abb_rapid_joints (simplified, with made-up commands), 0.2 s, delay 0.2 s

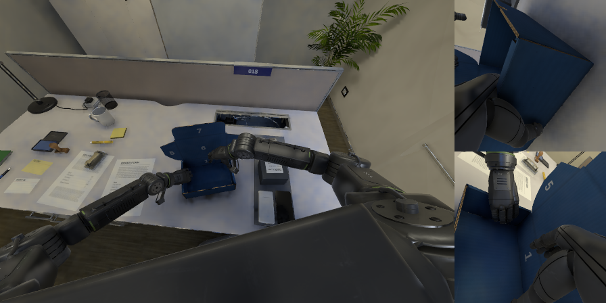R joints 37 40 -66 110 44 -53 10, 444 -63 870, 0 0 -100, 61 80 0, 81, tips 12 -10 103, 18 88 105, 3 90 105, -11 90 102, -23 88 85. L joints 33 42 -75 90 61 -23 -58, 463 112 761, 45 1 -89, -2 100 1, 5, tips 12 -30 104, 17 -47 104, 4 -48 104, -10 -49 102, -23 -52 91. Torso joints 801. Base. Camera 122 -20 1459, 54 -13 -83, -23 -97 0
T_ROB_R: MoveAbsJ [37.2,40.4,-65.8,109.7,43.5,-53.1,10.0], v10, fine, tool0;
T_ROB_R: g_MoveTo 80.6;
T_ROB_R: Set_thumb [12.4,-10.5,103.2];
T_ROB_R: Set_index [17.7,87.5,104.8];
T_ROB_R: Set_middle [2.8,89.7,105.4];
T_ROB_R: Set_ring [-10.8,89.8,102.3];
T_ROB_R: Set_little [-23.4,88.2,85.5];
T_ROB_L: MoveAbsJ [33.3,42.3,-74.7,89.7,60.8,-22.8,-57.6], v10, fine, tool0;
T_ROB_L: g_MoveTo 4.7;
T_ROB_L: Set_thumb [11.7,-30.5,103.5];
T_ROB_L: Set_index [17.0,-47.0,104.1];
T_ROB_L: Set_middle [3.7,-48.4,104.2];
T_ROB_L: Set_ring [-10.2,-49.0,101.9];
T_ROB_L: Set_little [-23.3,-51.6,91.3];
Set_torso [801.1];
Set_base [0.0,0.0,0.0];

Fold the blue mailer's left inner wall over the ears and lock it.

T_ROB_R: MoveAbsJ [37.2,40.5,-65.8,109.7,43.6,-53.1,10.0], v10, fine, tool0;
T_ROB_R: Set_thumb [12.3,-10.4,102.9];
T_ROB_R: Set_index [17.7,89.6,104.6];
T_ROB_R: Set_middle [2.9,89.9,105.4];
T_ROB_R: Set_ring [-10.7,89.9,102.6];
T_ROB_R: Set_little [-23.3,88.2,85.4];
T_ROB_L: MoveAbsJ [33.2,42.2,-74.6,89.6,60.5,-22.8,-57.4], v10, fine, tool0;
T_ROB_L: g_MoveTo 0.0;
T_ROB_L: Set_thumb [13.8,-48.1,96.4];
T_ROB_L: Set_index [16.7,-37.8,100.3];
T_ROB_L: Set_middle [4.1,-44.5,102.3];
T_ROB_L: Set_ring [-10.5,-46.0,100.7];
T_ROB_L: Set_little [-23.0,-50.8,91.8];
Set_base [0.0,0.8,0.0];
